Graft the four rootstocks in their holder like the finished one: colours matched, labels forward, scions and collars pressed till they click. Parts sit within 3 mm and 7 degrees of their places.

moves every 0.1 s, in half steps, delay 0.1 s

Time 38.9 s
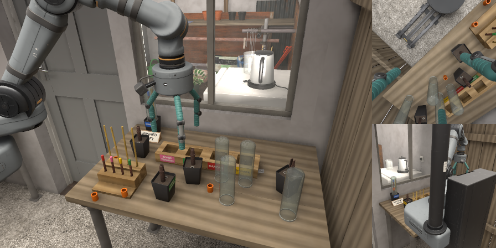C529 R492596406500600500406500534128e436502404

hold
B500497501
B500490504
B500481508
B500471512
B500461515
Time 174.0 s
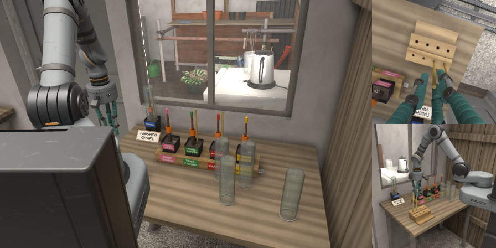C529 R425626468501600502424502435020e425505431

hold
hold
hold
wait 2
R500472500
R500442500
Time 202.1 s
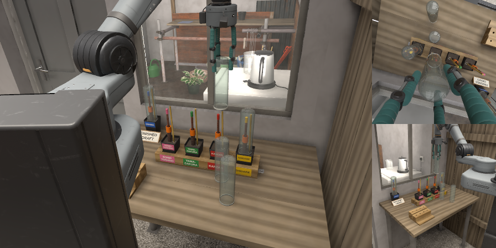C529 R531570478500600499424499435054e493489433

hold
hold
R497520500
R497542500
R500568500e496524511
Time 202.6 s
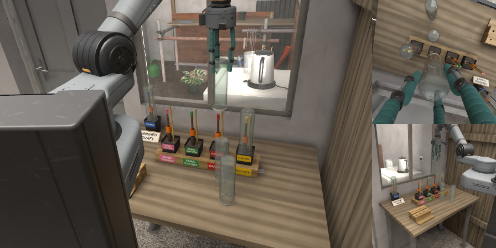C529 R530573478500600500424500435054e493490434

R500584500
R497596500
R498598501502500499500
R498600501
R498598501
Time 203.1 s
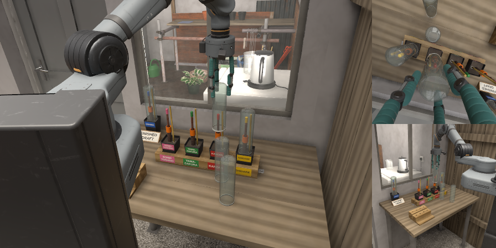C529 R530597479500600500424500435054e494499438

R498588501
R500570500
R500550500
R500536500
R500520500
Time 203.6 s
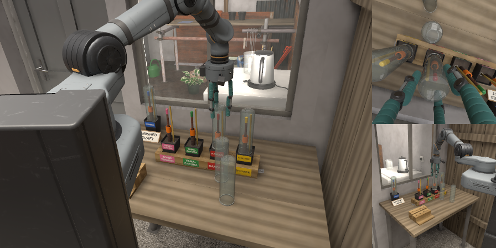C529 R530617479500600500424500435054e496510442

hold
R500502500
hold
hold
hold
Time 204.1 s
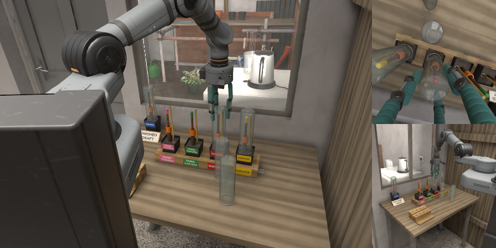C529 R530619479500600500424500435054e497512442

hold
R498502501500500500516
hold
hold
hold
hold
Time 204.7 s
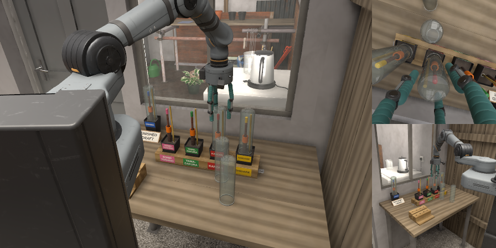C529 R529619479500600500424500435068e497512442

hold
R500486500
R500462500
R502438496500500500505
R500422487e485456481
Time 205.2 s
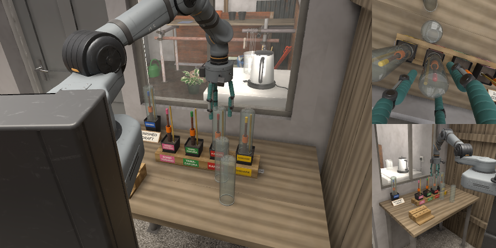C529 R529615479500600500424500435070e496509441

R500428474e486454475
R499448460
R502478438
R503506419
R503528406
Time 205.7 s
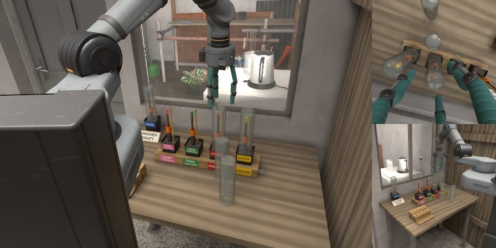C529 R530600470500600501424501435075e493497434

R503544399
R503556399
R502562405
R502564405
R502566408497500500500
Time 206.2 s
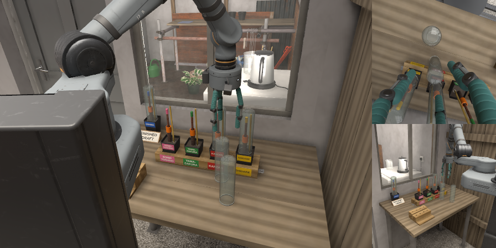C529 R530613444500600501424501435075e497494422

R501558420
R500542442e522526476
R501524466e511518484
R500510487e504506495
Re501502502
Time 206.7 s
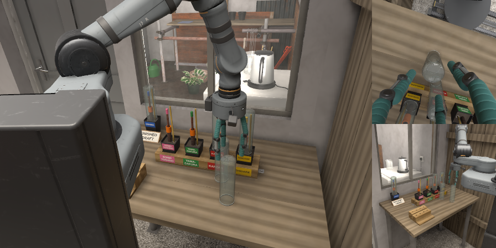C529 R531626425500600500424500435075e503500414

hold
R500500500
R500510500
R502526499
R503542500
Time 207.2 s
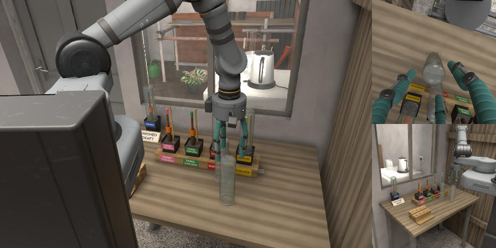C529 R531627425500600500424500435075e504501415

R503554500
R501550502
R500538500
R500522500500500500476
R500512500
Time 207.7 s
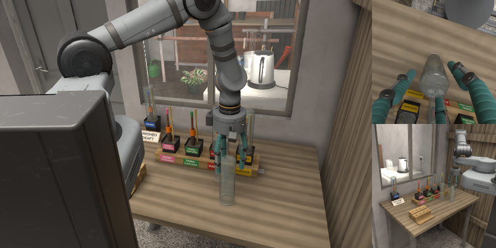C529 R531639425500600500424500435075e508511416

R500504500
hold
hold
hold
hold
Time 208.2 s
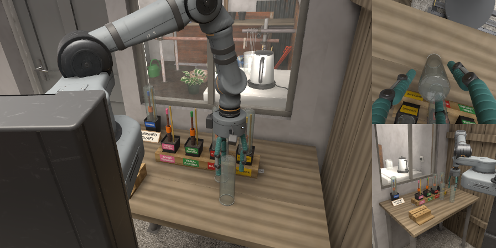C529 R531640425500600500424500435074e509512417

hold
hold
hold
R500470500
R500438500
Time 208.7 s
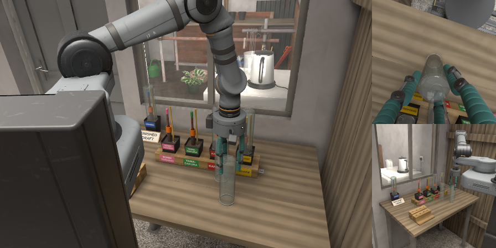C529 R531640425500600500424500435053e509512417

R500406500
R497386500
R497378502
R496382508e444424483
R493388521
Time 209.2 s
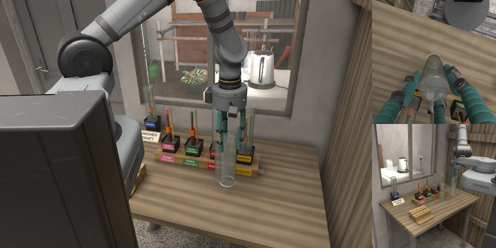C529 R531615425500600500424500435053e500492413

R487398533
R480406549
R475416562
R468426576
R462436588
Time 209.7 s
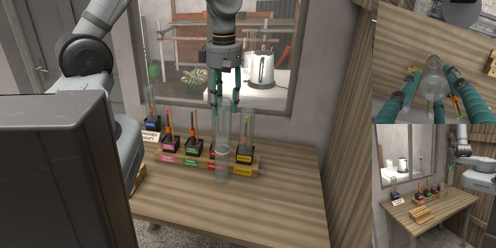C529 R527588435500600500424500435053e485478413

R458448599
R457458607
R453466612
R453474612
R452480611
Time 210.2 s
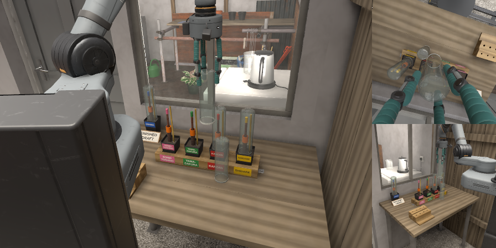C529 R515574462500600499424499435053e477479423

R455484606
R465490583
R475494560
R489496529
hold
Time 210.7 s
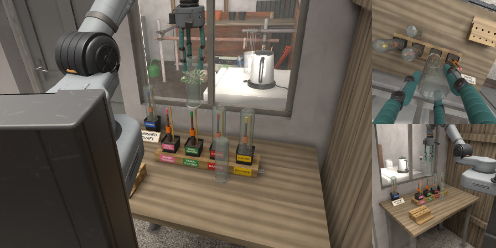C529 R505570486500600498424499435053e475487437

hold
hold
R500520500
R498544501
R497568500e494528512
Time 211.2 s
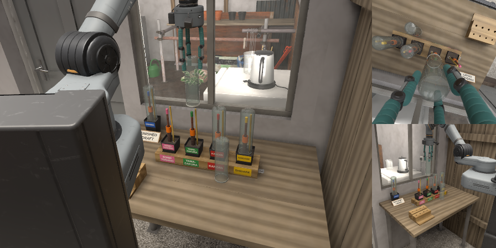C529 R505572487500600499424500435053e475487438

R498584501
R497594500
R498598501
R498600501
R500598500
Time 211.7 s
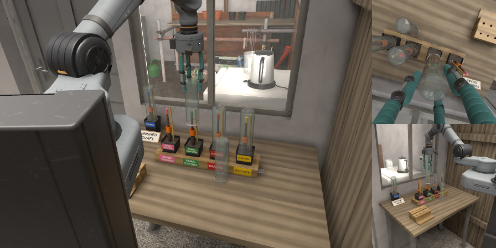C529 R504595488500600499424499435053e475497442

R498586501
R498572501
R500552500
R502536499
R500518500
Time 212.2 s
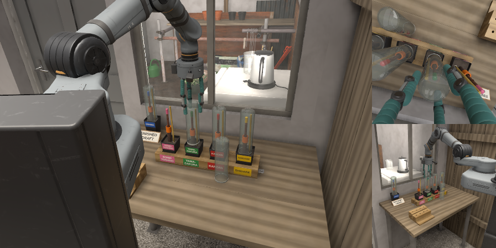C529 R504616488500600499424499435053e478509447

R500508500
hold
hold
hold
hold
R500500500499500498516
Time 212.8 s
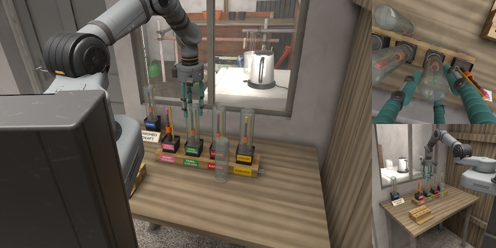C529 R504619488500600500424500435053e478510448

hold
R498500501500500500500
hold
hold
hold
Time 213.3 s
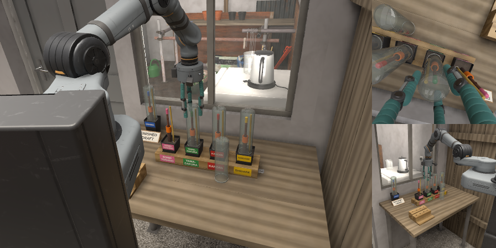C529 R503619488500600499424500435054e478510448

hold
hold
hold
hold
R500486500
R500458500
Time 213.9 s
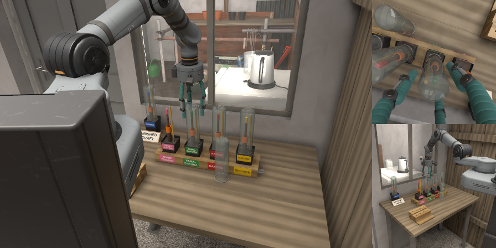C529 R504619488500600499424500435069e478510448

R504436495500498500505
R512432486500496500500
R527446466500490500500
R547466443498480501500
R564486425498472501500e537474459
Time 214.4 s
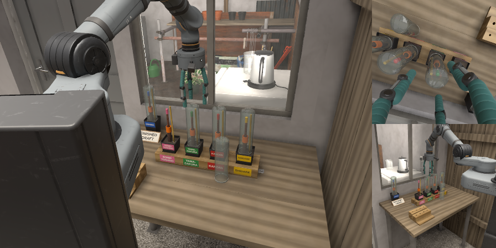C529 R506605484501600500427500432074e478500443

R572506414498470501500e545484457
R571524415500470500500e552496462
R564542423500472500500e551510468
R552560440500478500500
R537578456499484498500
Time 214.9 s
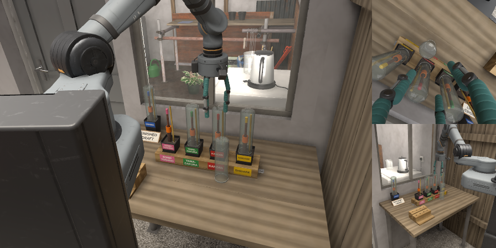C529 R524608463500600500447500415074e490496432

R524580472499490498500
R510568487
R505544496
R500518500
hold
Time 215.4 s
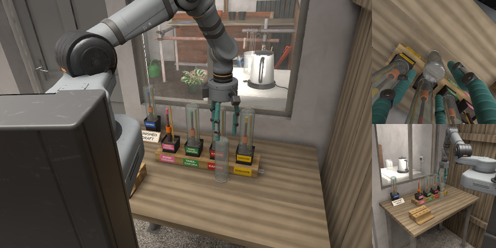C529 R530626456500600500454500411074e499507432

hold
hold
R500518497
R499536496
R499550496
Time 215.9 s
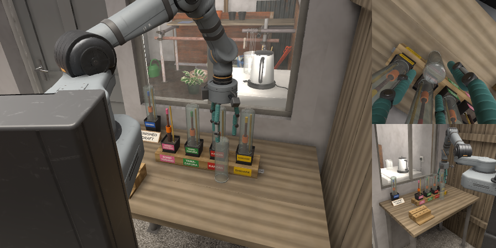C529 R530627456500600500454500411074e499508432

R502554499
R502546499
R500532500500498500476
R500514500
R500506500
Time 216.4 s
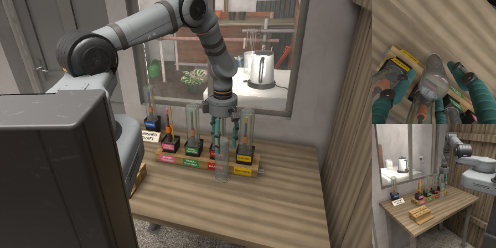C529 R530639455500600500455500411074e502518434

R500502500
hold
hold
hold
hold
hold
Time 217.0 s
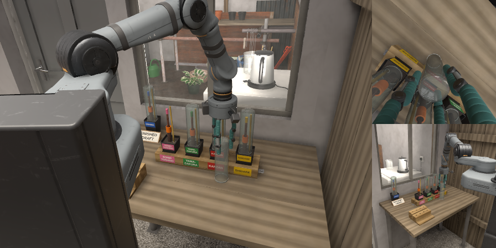C529 R530640455500600500455500411052e502518434

R500470500
R500436500
R500404500
R497384500
R496376501500502500500e463420475
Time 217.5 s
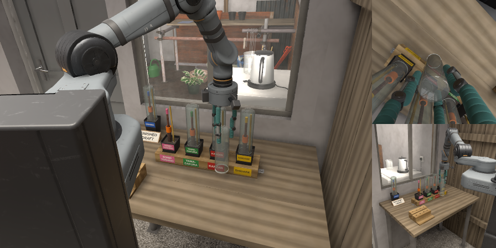C529 R530625455501600500455500411052e500509432

R491378502
R478386507498504501500
R464396513498506501500
R446408519498508501500
R433414524498510501500
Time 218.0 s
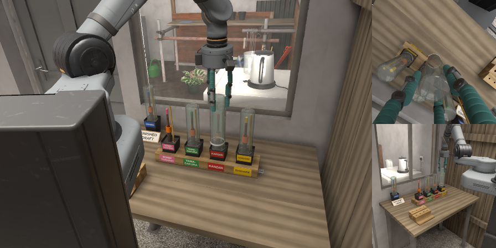C529 R524594457501600500452501412052e488488426

R418424531498514501500
R407436537500516503500
R400450547500516503500
R399460556498518501500
R404468569500520500500
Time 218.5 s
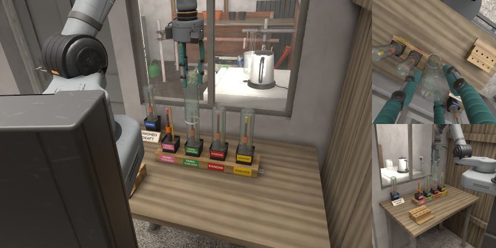C529 R500577467500600500440500420052e469478424

R411474581500520500500
R425480596501518502500
R442486601501518502500
R463492587501514502500
R481496563501508502500
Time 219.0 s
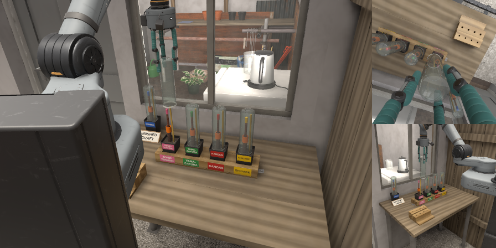C529 R480570491501600499427500432052e459483436

R496496531501504502500
R502498509
hold
hold
R500520500
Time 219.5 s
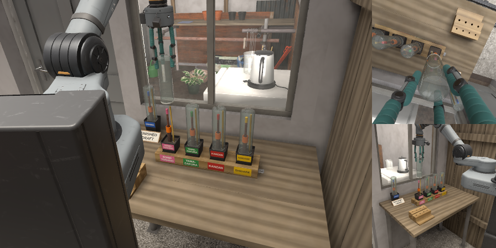C529 R479570497500600499425500434052e460488442

R499542498
R499566498e492524509
R499584498
R497596500
R498600501
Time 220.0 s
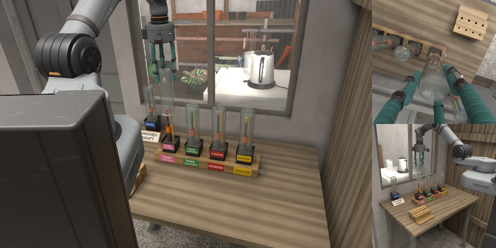C529 R478586496500600499425499434052e459493444

R498602501
R498598501
R497584502
R498570501
R500552500
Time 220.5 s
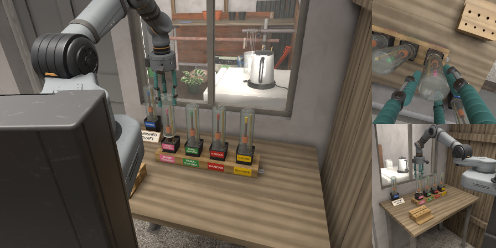C529 R478612497500600499425499434052e460506450

R502536499
R502520499
R500508500
hold
hold
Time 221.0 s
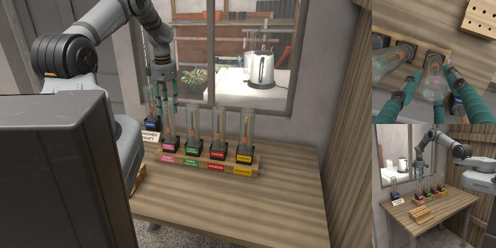C529 R478619497500600500425500434052e460511452

R500500500500500500518
hold
hold
hold
hold
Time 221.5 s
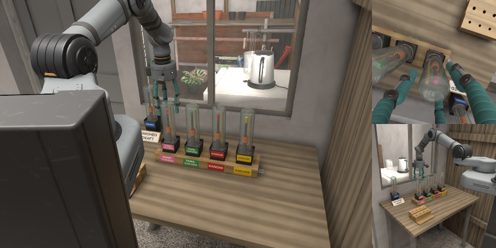C529 R478619497500600500425500434070e460511452

hold
R500496500
R500476500
R500454500
R501434492
R501426482e488454471
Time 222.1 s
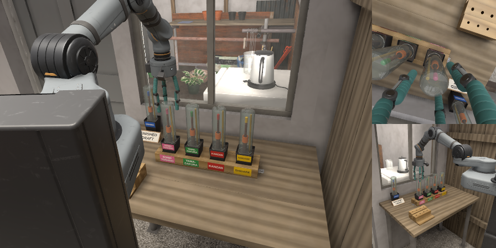C529 R478614497500600500425500434070e460507451

R503432462e488448461
R505446441
R507464418
R511478403
R510490396
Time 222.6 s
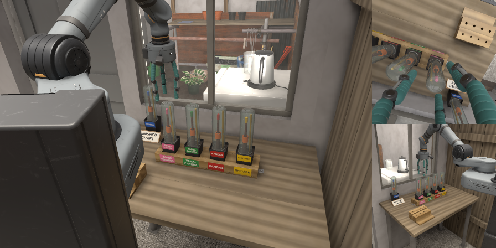C529 R479598484500600501425500434070e457492439

R509500397
R507504418
R506504445
R502504473
hold
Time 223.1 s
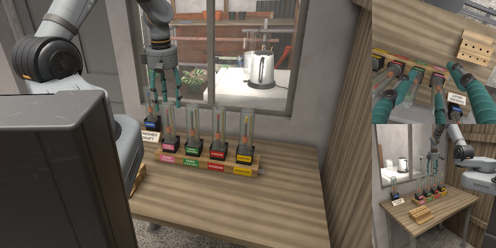C529 R481597461500600501425500434070e457482426

hold
R500500500500500500500
hold
hold
hold
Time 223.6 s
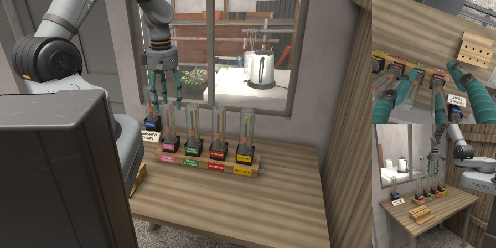C529 R481597460500600500425500434070e457482425

hold
hold
hold
hold
hold
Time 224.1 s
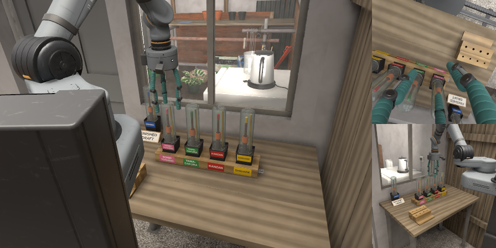C529 R481597460500600500425500434070e457482425

hold
hold
hold
hold
hold
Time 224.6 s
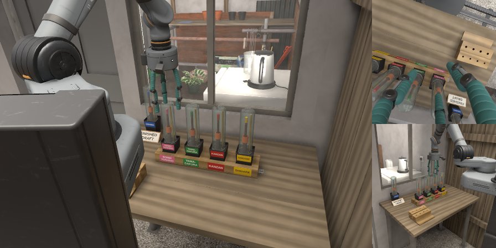C529 R481597460500600500425500434070e457482425

done
